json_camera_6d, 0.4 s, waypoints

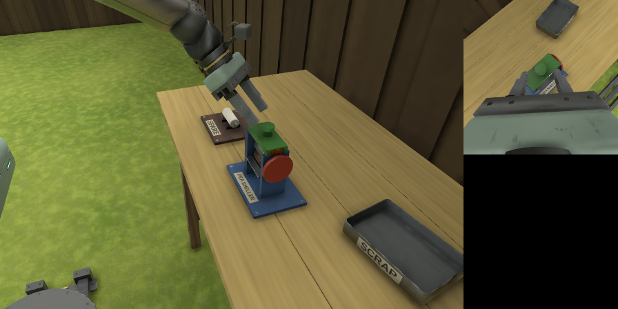R 52 -89 699, 61 74 26, -36 56 -75, 54. Base. Camera 544, -1 -80 -60
{"arm": {"position": [0.052, -0.089, 0.699], "rotation": [0.704, -0.367, -0.608, -0.357, 0.558, -0.750], "gripper": 0.054}, "base": [0.000, 0.000, 0.000]}

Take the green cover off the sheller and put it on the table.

{"arm": {"position": [0.078, -0.057, 0.710], "rotation": [0.702, -0.362, -0.614, -0.362, 0.561, -0.745], "gripper": 0.054}, "base": [0.000, 0.000, 0.000]}
